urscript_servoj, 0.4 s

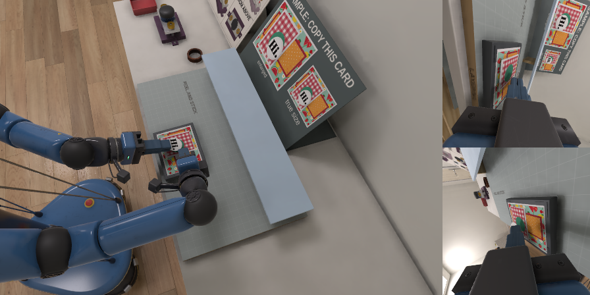R joints 3 24 80 59 -99 12, 584 -57 945, 3 85 -53, -2 -53 -85, 0. L joints -42 -2 107 -49 -56 141, 542 -15 936, 93 0 -38, 38 0 93, 1. Torso joints 672. Base. Camera 561 -385 1630, 17 41 -90, 95 -32 3
servoj([0.0608, 0.4228, 1.4003, 1.0317, -1.7280, 0.2060]) # right
rq_move(255) # right
servoj([-0.7329, -0.0282, 1.8671, -0.8471, -0.9692, 2.4631]) # left
rq_move(252) # left
set_torso([0.672])
set_base([0.000, 0.000, 0.0000])

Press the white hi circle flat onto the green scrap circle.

servoj([-0.0110, 0.4135, 1.3603, 1.0122, -1.6377, 0.1900]) # right
servoj([-0.7351, -0.0333, 1.8273, -0.8711, -0.9393, 2.5043]) # left
rq_move(255) # left
